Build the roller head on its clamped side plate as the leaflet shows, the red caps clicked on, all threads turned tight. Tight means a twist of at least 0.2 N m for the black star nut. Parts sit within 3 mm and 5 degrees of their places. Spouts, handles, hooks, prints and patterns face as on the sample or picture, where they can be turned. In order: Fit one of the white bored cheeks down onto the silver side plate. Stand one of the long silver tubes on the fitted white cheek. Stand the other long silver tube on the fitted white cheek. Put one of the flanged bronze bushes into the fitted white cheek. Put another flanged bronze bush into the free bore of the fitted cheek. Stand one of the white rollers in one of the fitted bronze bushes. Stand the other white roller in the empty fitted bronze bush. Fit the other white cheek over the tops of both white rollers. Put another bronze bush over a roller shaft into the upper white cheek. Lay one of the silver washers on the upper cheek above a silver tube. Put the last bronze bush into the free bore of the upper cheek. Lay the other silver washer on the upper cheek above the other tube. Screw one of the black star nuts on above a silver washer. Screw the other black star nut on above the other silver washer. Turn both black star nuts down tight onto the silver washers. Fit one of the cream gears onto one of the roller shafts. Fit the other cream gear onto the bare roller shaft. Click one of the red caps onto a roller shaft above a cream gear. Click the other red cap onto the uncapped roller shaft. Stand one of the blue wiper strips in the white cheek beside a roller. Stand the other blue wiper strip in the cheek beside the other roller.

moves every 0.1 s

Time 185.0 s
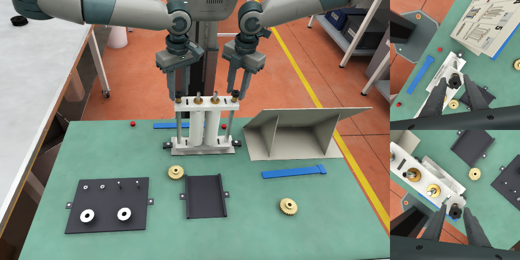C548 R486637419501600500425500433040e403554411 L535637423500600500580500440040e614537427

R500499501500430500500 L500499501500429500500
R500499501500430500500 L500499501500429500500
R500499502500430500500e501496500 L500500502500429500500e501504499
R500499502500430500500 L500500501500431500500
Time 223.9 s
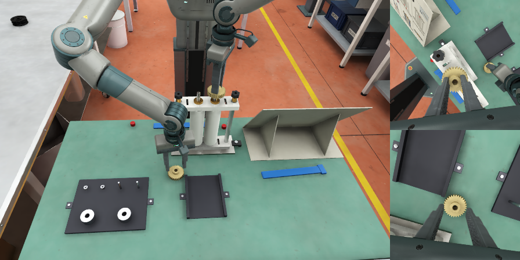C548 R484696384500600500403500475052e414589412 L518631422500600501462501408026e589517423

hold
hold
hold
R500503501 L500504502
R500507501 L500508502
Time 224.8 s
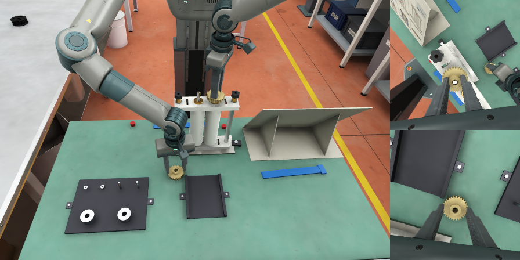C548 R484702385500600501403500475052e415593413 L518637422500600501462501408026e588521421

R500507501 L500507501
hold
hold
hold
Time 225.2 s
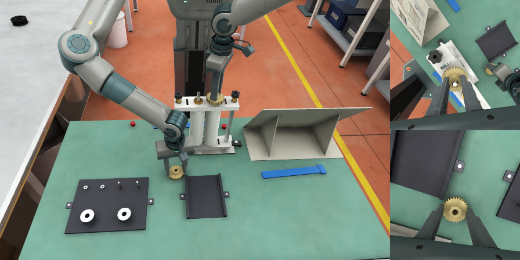C548 R484704385500600500403500475052e416594413 L518638422500600500462500408026e587522421

hold
R500499501500500500460
R500499501500500500460
R500499501500500500460
hold
R500499501500500500460
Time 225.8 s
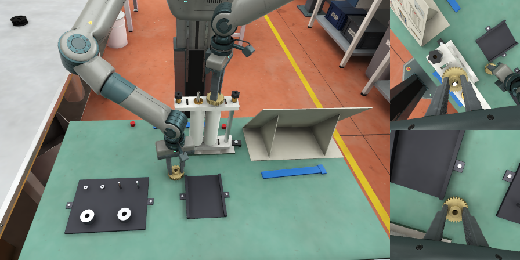C548 R484704385500600501403500475027e416594413 L518638422500600500462500408026e587522421

R501499501500500500473
hold
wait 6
R500493501 L501501502500500500516
R500486501 L501500502
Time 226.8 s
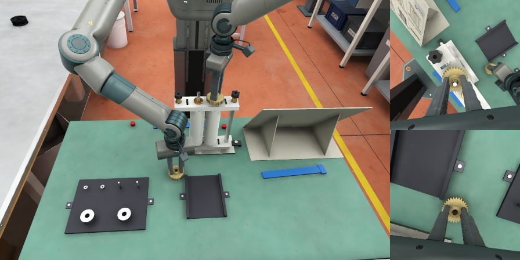C548 R485703385500600501403500475026e416594413 L518638422500600500462500408026e587522421

R500473501e495482495 L501496502
R500460501500499500500 L500489502
R501445501500497500500 L500480502
R503435503500495500500 L499475503500501500500e503484507
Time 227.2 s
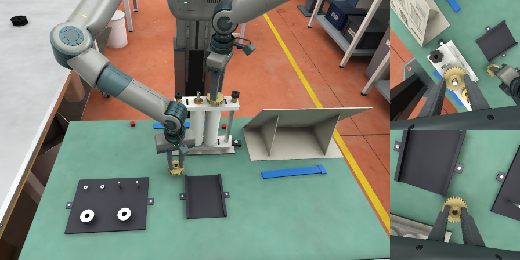C548 R484692384500600500403500474026e413587411 L518636422500600500462500408042e588521422

R507429507500491500500 L494477509500505500500
R510428510500486500500 L490484518500509500500
R513429514501482500500 L487496532500513500500
R516430516501478500500e504458493 L487508542500514500500
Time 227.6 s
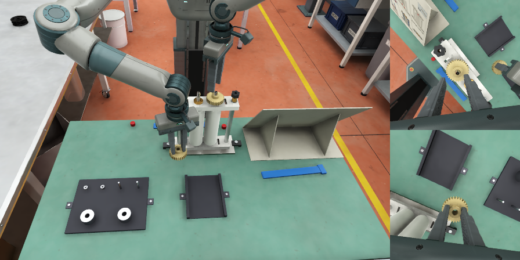C548 R487669387501600500408501461026e410573409 L515630426500600500454500411042e586516423

R517431518501477501500e509456493 L494524547500513500500
R517431520500476501500 L502538547500510500504
R515432525500476501500 L511549541e486537484
R512435530500475500500 L516556535e493549483
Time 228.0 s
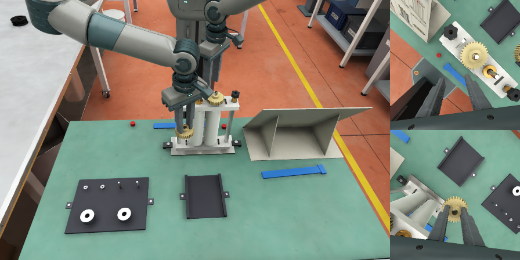C548 R493647393500600500421500438026e412559407 L515641441500600500444500417046e579522419

R506439538501475500500 L520560528500500500500e501557484
R502445545501476500500 L522561524500498500500e515572487
R498457553501478500500 L523562521500497500500e532591494
R498471556501481500500 L523562519500496500500e549606504
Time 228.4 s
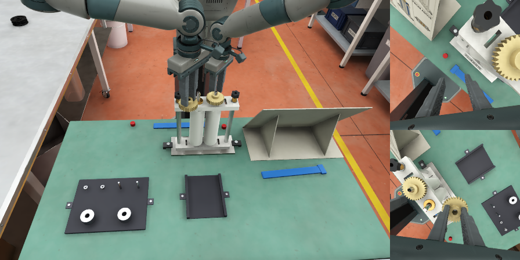C548 R494630404500600500439500421026e411547408 L521658448500600500444500417046e582544414

R498486553501484501500 L525563516500495500500e553606515
R500497546501488501500 L526562512499494500500e553596524
R500502534501491501500 L525559505499493500500e547579529
R500504523 L522553498499492500500e543566532
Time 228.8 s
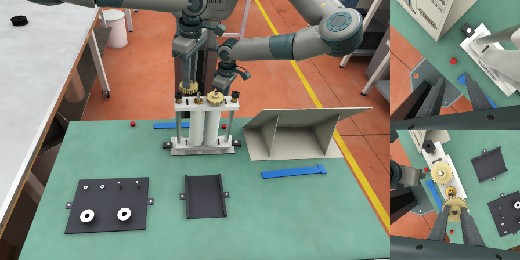C548 R495625421500600500455500411026e412544408 L530681452500600501450500414046e599577420

L518544491499492500500
R500502506500499499500 L514534489499493500500
L509524491
L504516495
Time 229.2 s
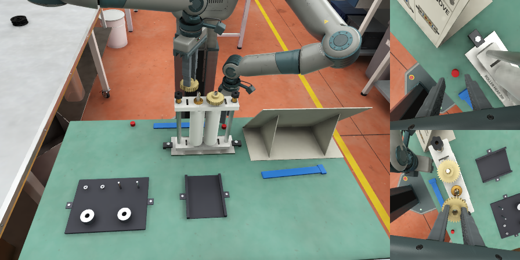C548 R495626424500600500457500410026e413545408 L535694449500600500457500410046e608590427

R499499501500500500500
L499503501500500500500
hold
hold
R504500500500501500500
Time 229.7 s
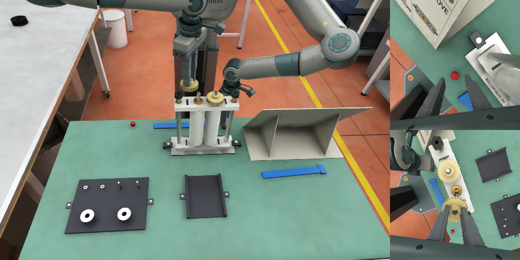C548 R495626424500600500457500410026e413545408 L536697449500600500457500410046e608591427

R509500498500503500500
R517501494500505500500
R522501492500507500500
R521501493499507500500
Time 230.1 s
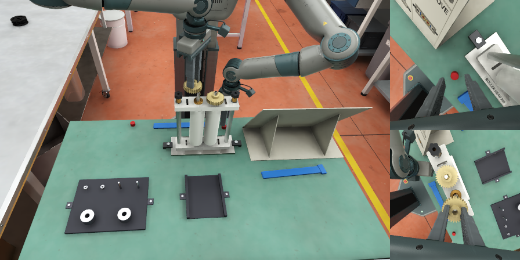C548 R499627422500600501453501412026e417546407 L535697449500600500457500410046e608591427

R516502495499505500500
R509504497499503500500
R503508499
R500510501
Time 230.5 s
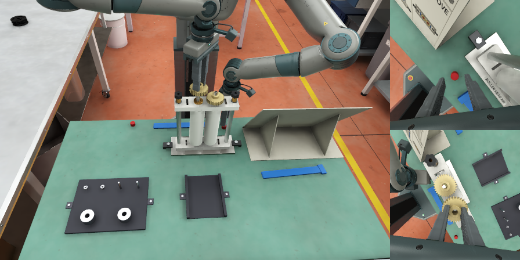C548 R503628420500600500449500414026e421547405 L536697449500600500457500410046e608591427

R500510501
R500507501
hold
hold
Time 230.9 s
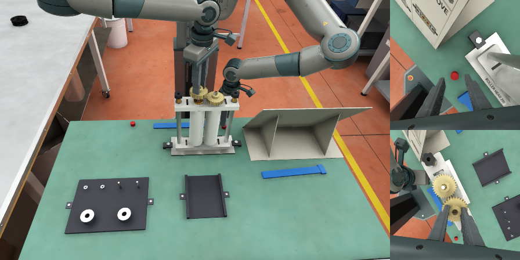C548 R503631420500600500449500414026e421549405 L535697449500600500457500410046e608591427

hold
hold
R500503501 L500503501
R500508501 L500507501
R500514501 L500514501
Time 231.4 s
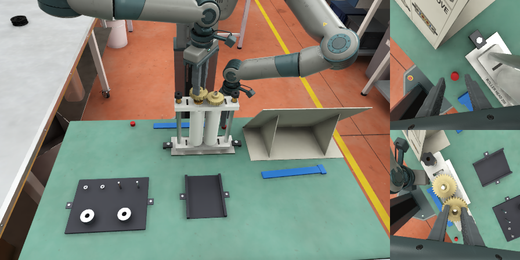C548 R503633420500600500449500414026e421550405 L536698449500600500457500410046e608592427

R499517501 L500519501
R499516501e501509499 L500521501e502519509
R499513501 L500520502e506523513
R500508501 L500515501e506520512
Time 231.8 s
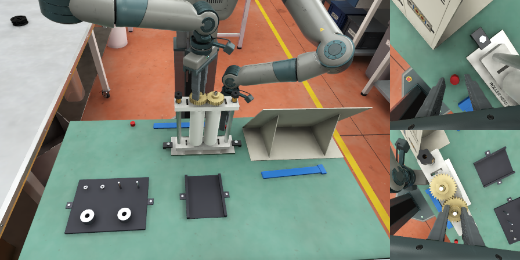C548 R503638420500600500449500414026e422553405 L535705449500600500457500410046e608597430

L500511501
L500506501500500500500
hold
hold
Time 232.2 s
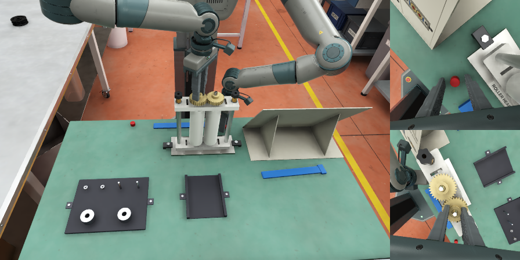C548 R503638420500600500449500414026e422553405 L536707449500600500457500410046e609601432

hold
L500499501500500500460
L500499501500500500460
L500499501500500500475
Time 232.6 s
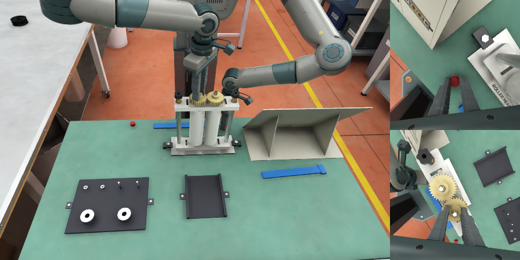C548 R503638420500600500449500414026e422553405 L536707449500600500457500410021e609601432

hold
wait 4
R500501502500500500516 L500495500
R500500502 L500488501
R500495501 L499478504
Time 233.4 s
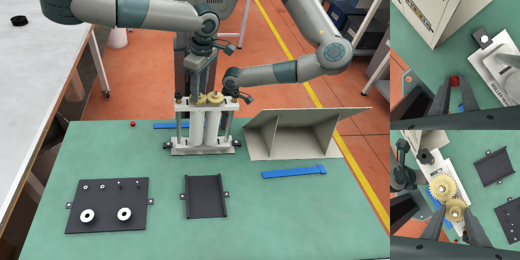C548 R503639420499600500449500414042e422553405 L536705449500600500457500410021e609600432

R499487501 L498467507500501500500
R499474501 L496455512500503500500
R497464502 L495445514500504500500e500469487
R493461503 L494437511e498461484
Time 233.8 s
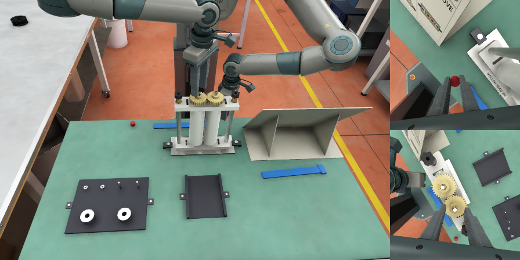C548 R503632420500600500449500414042e421549405 L535693452499600500455500411021e610594430

R485466505 L494433504
R473481507500501500500 L493432495
R461498509 L494432487
R449515511 L493433481500499499500e500443488
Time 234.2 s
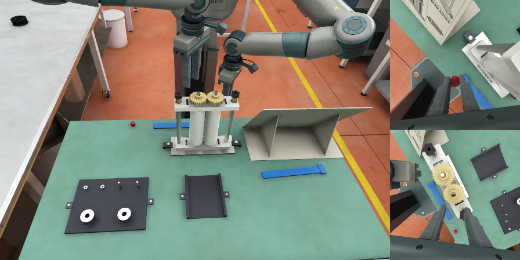C548 R494625423500600500448500415042e414544408 L533668450499600500454500411021e609579424

R442526513 L493434477500498499500e501441491
R438533515 L492435474e502441494
R439537515500500500504 L492437471500498500500e502441498
R441540515500499500500 L493439467500498500500
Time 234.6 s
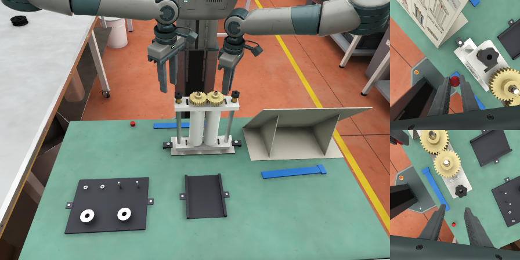C548 R474636427500600500448500415046e395551415 L530647441500600500456500410021e609560422

R443543515500498500500 L493442464500498500500
R445546515500497501500 L491450460500498500500
R447548515500496501500e451529536 L490460459
R450550515500496501500e454528537 L488474461
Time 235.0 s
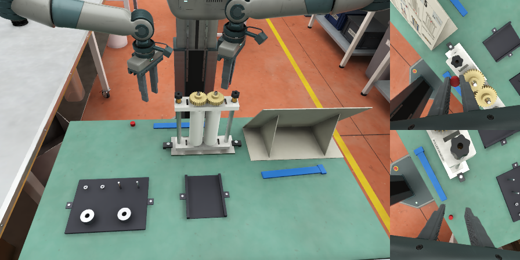C548 R456651432500600500451500413046e377561426 L526631428500600500458500409021e609545423

R451550517500496500500e458526540 L488486466500500500500
R451548521500497500500e459524543 L490495475
R452546526500497500500e461522545 L492500484
R456547530500497500500e467520542
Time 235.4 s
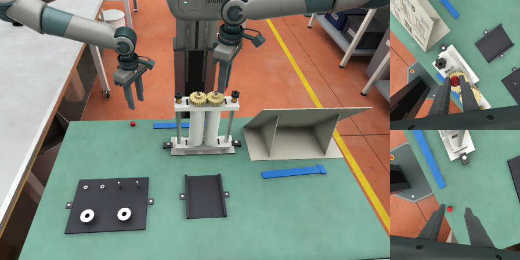C548 R440668439500600500454501411046e363570441 L523629420500600501457501410021e606544422

R462549530500497501500
R473552524 L501500500
R483554517
R492551510499499500500
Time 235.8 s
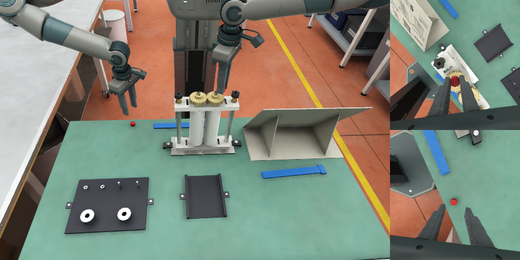C548 R432685447500600501456500410046e357577451 L522630420500600500457500409021e605544421

R497543505e507522498
R499531503e507515496
R500520502
hold
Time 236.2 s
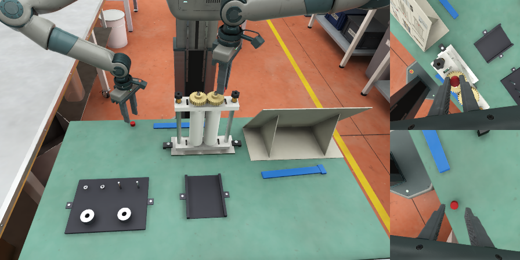C548 R431696448500600500457500410046e359584450 L522630419500600500458500409021e605544421

R501504501
hold
hold
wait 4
R502499501 L502499502
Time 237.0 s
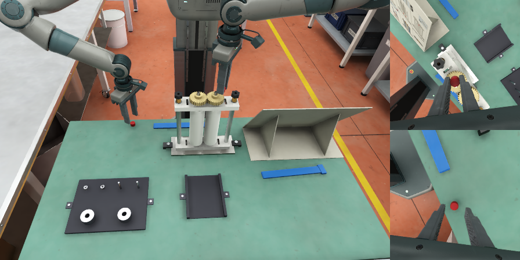C548 R431696448500600500457500410046e359584450 L522630419500600500457500409021e605544421

hold
hold
hold
hold
R501502501 L498500502
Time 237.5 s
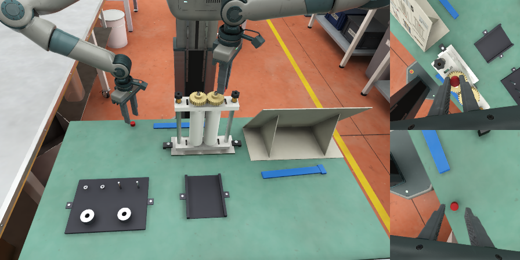C548 R431696448500600500457500410046e359585450 L523630420500600500457500409021e606544421

R501506502e499507503 L495500503
R501513502e501514505 L491501505
R500519503501500500500e502517505 L488501507
R500521502e504515502 L489500507
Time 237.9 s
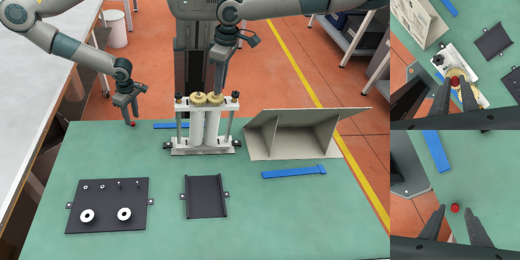C548 R431700448500600500457500410046e359588451 L520630421500600500458500409021e603544420

R500520501e506512499 L491500505
R501515501 L496502503
R502510501 L499506502
R501505502 L501510502
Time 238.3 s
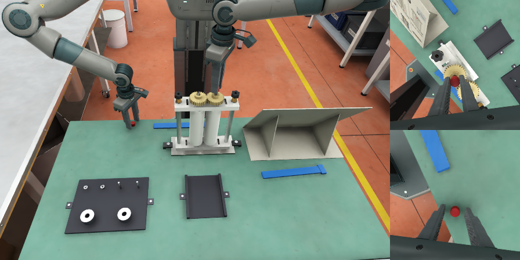C548 R431706448500600501457501410046e361591451 L518631422500600500458500409021e601545419

R501502501499500500460 L501513502
R500500501499500500460 L500515502
R500499501500500500472 L500515501
R500499501500500500500 L500513501
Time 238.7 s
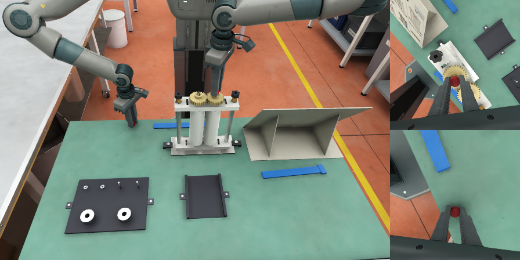C548 R431707448500600500457500410020e361592451 L518634422500600500458500409021e600547419

L501516501
hold
hold
hold
hold
